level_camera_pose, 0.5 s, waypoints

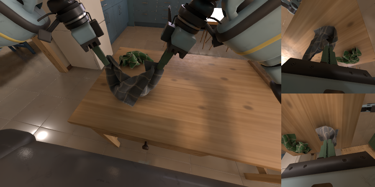R 70 196 278, -33 94 6, -17 0 -99, 2. L -129 197 304, 27 96 7, -43 6 90, 2. Base. Head 10 52. Camera 1190, 0 79 61, 100 0 0
R518549319467594506483500401002 L468549326527596507457506590002 B500500500 E500500

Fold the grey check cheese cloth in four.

R530533324458591508482500402002 L481533332540592501488505599000
